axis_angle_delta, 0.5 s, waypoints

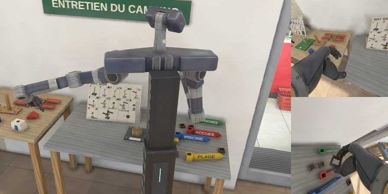R 418 -335 1002, -6 -1 -100, 48 -88 -2, 36, tips 15 19 124, 24 69 125, 7 70 125, -10 43 56, -22 42 51. L 314 683 1039, 15 -40 -90, -94 -35 0, 56, tips 15 -12 125, 24 -82 125, 6 -83 125, -10 -40 66, -21 -40 59. Base. Camera -1229 253 1938, 87 -13 -48, -13 -99 3

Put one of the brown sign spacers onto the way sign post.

right position: 0.5 9.5 5.0; rotation: 0.00 0.02 1.00 32.4; gripper: 2.1; thumb: 0.1 1.1 -0.2; index: -0.1 -0.5 -0.1; middle: 0.0 -0.5 -0.2; ring: 0.0 -0.1 0.0; little: 0.1 0.0 0.0
left position: 0.0 0.0 0.0; gripper: 5.6; thumb: 0.0 0.0 0.0; index: 0.0 -0.1 0.0; middle: 0.0 0.0 0.0; ring: 0.0 0.0 0.0; little: 0.0 0.0 0.0
base: 0.0 0.0 0.0
